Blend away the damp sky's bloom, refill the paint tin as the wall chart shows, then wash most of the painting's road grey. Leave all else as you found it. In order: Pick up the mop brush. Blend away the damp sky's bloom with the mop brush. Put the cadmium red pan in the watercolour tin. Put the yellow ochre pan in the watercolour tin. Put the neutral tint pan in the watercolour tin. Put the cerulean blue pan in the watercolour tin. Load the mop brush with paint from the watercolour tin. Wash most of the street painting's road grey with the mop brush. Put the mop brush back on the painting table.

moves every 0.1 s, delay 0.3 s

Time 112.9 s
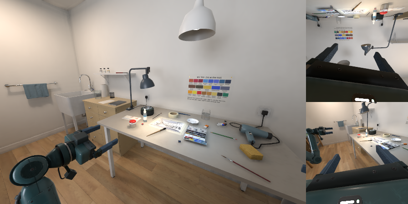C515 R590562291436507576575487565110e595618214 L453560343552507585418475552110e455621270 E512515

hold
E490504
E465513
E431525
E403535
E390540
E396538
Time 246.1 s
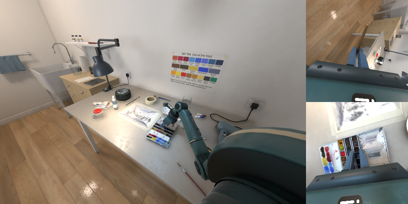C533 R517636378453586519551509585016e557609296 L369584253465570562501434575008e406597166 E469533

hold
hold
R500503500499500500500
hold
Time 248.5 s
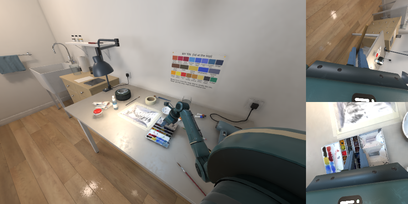C533 R518633377454587518553510584016e557608297 L369584253465570562501434575008e406597166 E469533

R500504500
R500503500
R499501502
R498501502
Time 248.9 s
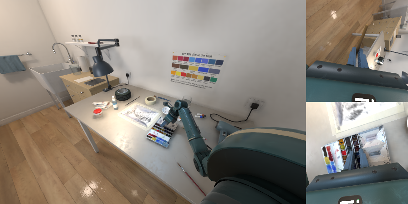C533 R518635377455589512553515584016e556607299 L369584253465570562501434575008e406597166 E469533

R499501503
R500501502501500500500
R501501501506500501500
R501502500511500502500
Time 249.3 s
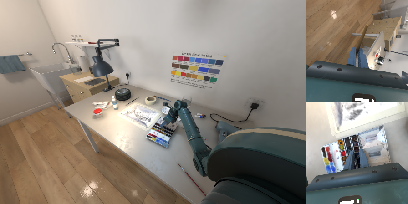C533 R517636378455589512553515584016e555607300 L369584253465570562501434575008e406597166 E469533

R501502499513500503500
R501503499512501503500
R501503499507500502500
R501503499502500500500
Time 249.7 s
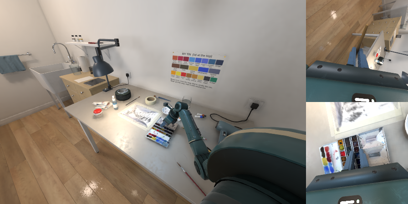C533 R517636378454586520552509585016e556609296 L369584253465570562501434575008e406597166 E469533

hold
hold
hold
hold
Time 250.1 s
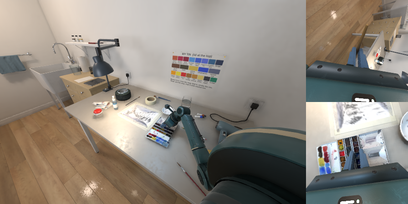C533 R517636378451582530552500585016e557612290 L369585253465570562501434575008e406597166 E469533

hold
R501502499499500500510
R501501499499500500507
hold
hold
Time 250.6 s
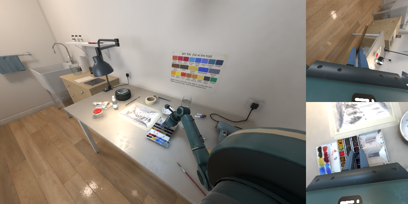C533 R517636378451582530552500585016e557612290 L369585253465570562501434575008e406597166 E469533

R500501500
hold
R500501500500500500500
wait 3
R500495500
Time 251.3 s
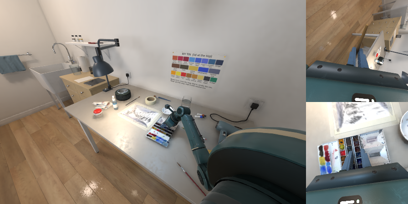C533 R518636378451582530552500585023e558612290 L369584253465570562501434575008e406597166 E469533

R500489500
R500480500
R500476499
R501480497e505497505
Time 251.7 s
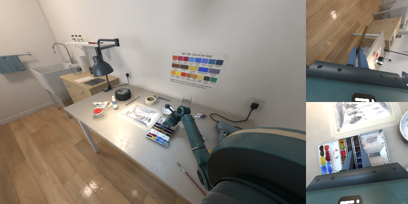C533 R518634378451582530552500585023e558612290 L369584253465570562501434575008e406597166 E469533

R503485494
R506481488500499500500
R509474483
R511467478501499500500
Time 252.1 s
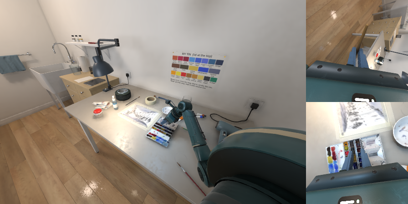C533 R518626377451582530553500585023e558610292 L369584253465570562501434575008e406596166 E469533

R512462475501498501500
R512460474502495502500e513497499
R512460474504493503500e527493500
R512459474505491505500e540488499
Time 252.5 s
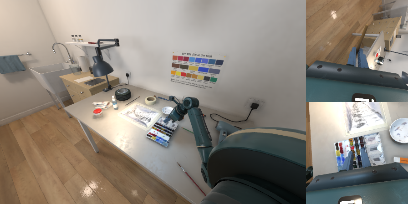C533 R522613369451581531552499586023e561611291 L369584253465570562501434575008e406596166 E469533

R512459473506489505500e545483498
R510461475506490505500e542481497
R509466478505491505500e536482497
R506476484503493504500e525486498
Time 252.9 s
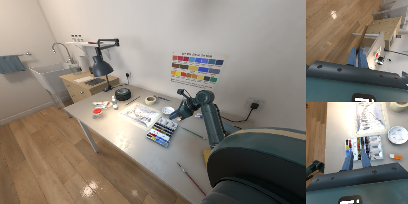C533 R527595357443577530542496591023e572608290 L369584253465570562501434575008e406597166 E469533

R504485491502496502500e514491499
R502493496501498501500e506496500
hold
hold
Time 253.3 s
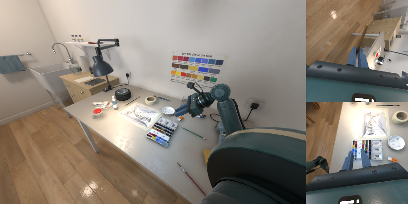C533 R531583349436571528532492594023e587601289 L369584253465570562501434575008e406597166 E469533

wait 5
E502500
E516500
E542500
E575500
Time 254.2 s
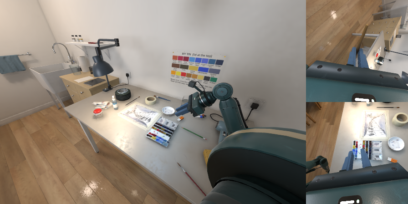C533 R531582348435571527531492595023e589600289 L369584253465570562501434575008e406596166 E469533

E606500
E630500
E644500
E645500
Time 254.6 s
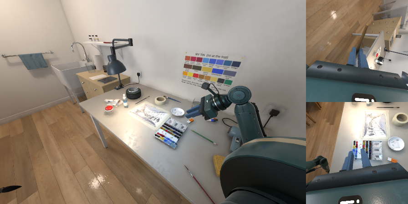C533 R549582343440571537545492589023e598600275 L375584272475570566512434574008e398596181 E477533

E633500
E610500
E578500
hold
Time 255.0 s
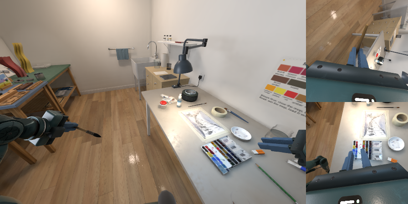C533 R607582297470571564586492550023e610600214 L423584334516570569551434556008e391596245 E511533

hold
hold
hold
hold
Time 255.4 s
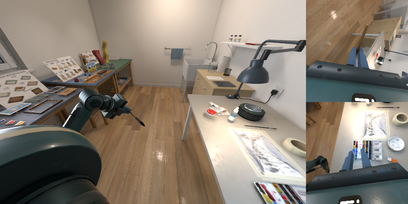C533 R627582250497571571599492512023e597600172 L472584356541570558568434531008e408596286 E534533

hold
hold
hold
B500501496
B501502490
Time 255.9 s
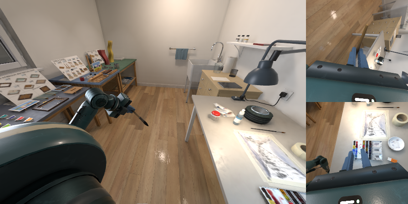C533 R627582247499571571599492510023e596600170 L475584357543570557569434530008e409596288 E535533

B501504484
B501505478
B501506472
B501507467
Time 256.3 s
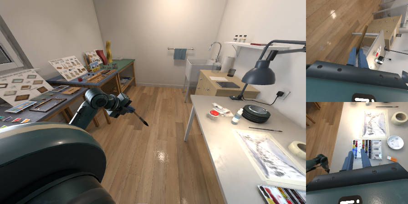C533 R627582247499571571599492510023e597600171 L475584357543570557569434530008e409596287 E535533

B501508462
B502510457
B502511452
B502512447
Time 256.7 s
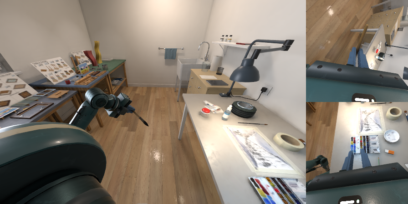C533 R627582247499571571599492510023e597600171 L475584357542571557569434530008e409596286 E535533

B502513442
B503513438
B503514434
B503515430
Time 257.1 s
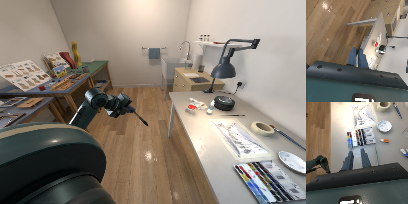C533 R627582247499571571599492510023e598600172 L475584357542571557569434530008e408596286 E535533

B503516427
B504517424
B504517423
B504517420
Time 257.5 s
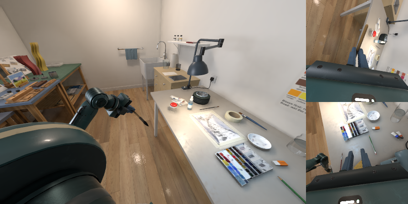C533 R627582247499571571599492510023e598600173 L475584357542571557569434530008e408596285 E535533

B503518417
B504518416
B504519416
B504519415
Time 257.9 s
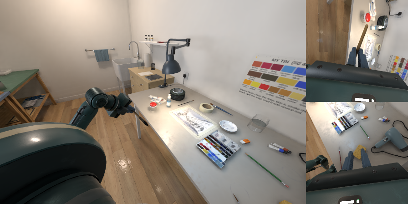C533 R627582247499571571599492510023e598600173 L475584357542571557569434530008e408596285 E535533

B504519414
B504518415
B504518415
B504518416
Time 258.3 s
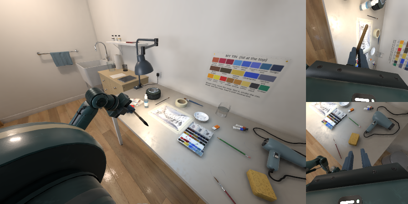C533 R627582247499571571599492510023e599600173 L475584357542571557569434530008e408596284 E535533

B504518418
B504518421
B503517422
B503516425
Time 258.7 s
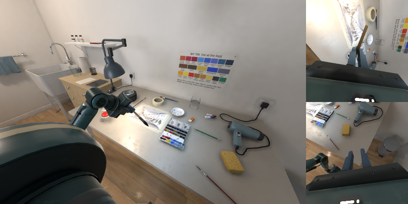C533 R627582247499571571599492510023e598600173 L475584357542571557569434530008e408596285 E535533

R500500500 B503516427
B503515431
B503514435
B503513439
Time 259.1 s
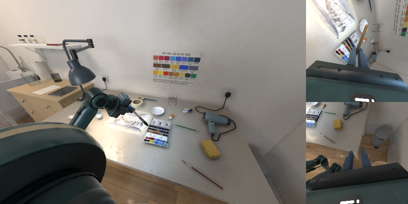C533 R627582247499571571599492510023e598600173 L475584357542571557569434530008e408596285 E535533

B503513443
B502512447
B502511452
B502509457
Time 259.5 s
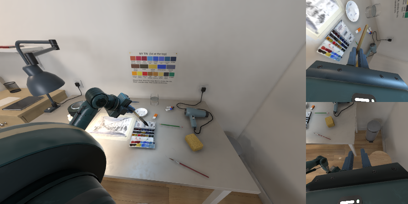C533 R627582247499571571599492510023e598600172 L475584357542571557569434530008e408596286 E535533

B501508462
B501507467
B501506473
B501505479
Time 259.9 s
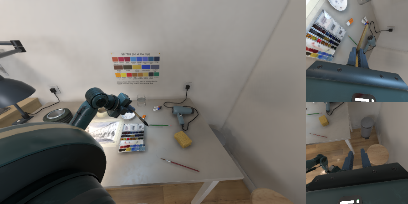C533 R627582247499571571599492510023e597600171 L475584357542571557569434530008e409596286 E535533

B500503485
B500502491
B500501496
hold
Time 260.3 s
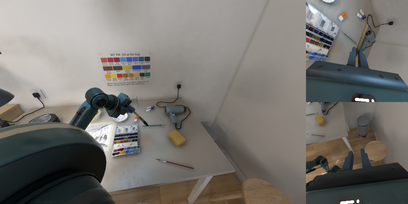C533 R627582247499571571599492510023e597600171 L475584357542571557569434530008e409596287 E535533

hold
hold
L499499506
L497498513500500502500
L495496524500499503500
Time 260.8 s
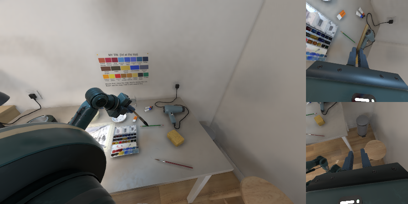C533 R627582247499571571599492510023e596600170 L475584357543570557569434530008e409596288 E535533

L493494534501499504500
L492492542501499505500
L491491547501499506500
L491491548501499506500
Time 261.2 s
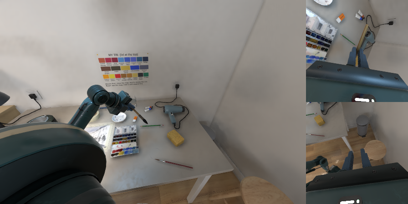C533 R627582247499571571599492510023e596600170 L473583363540572557570436530008e409594292 E535533

L491492548502499506500
L492492547502499506500
L492491547503499507500
L491492545504500509500
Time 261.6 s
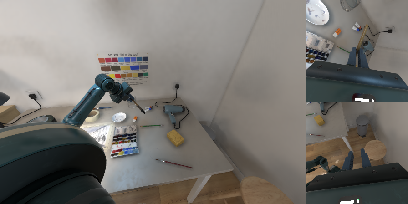C533 R627582247499571571599492510023e596600170 L469580382533574558575442531008e409583305 E535533

L490493544505501510500
L489493542507501512500
L489494540508502514500
L489496539508502515500
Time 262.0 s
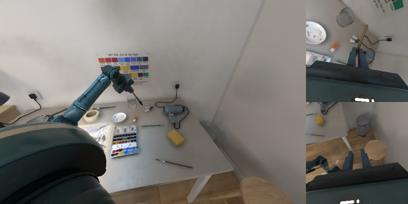C533 R627582247499571571599492510023e596600170 L465576403524575561581450531008e413573317 E535533

L490497538509502515500
L490498537509502515500
L491499537509502515500
L491500537509502515500
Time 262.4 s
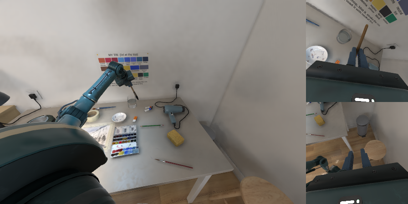C533 R627582247499571571599492510023e596600170 L459574420511572568590464525008e421568324 E535533

L492501536509503515500
L493501533508503514500
L494502529507502513500
L496502521506501509500
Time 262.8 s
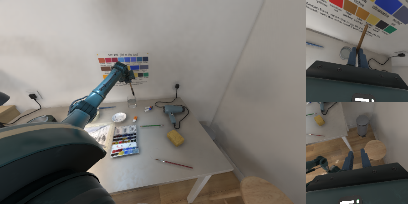C533 R627582247499571571599492510023e596600170 L454573437497564577596482519008e430565330 E535533

L499501512504501505500
L500501506502501503500
hold
hold
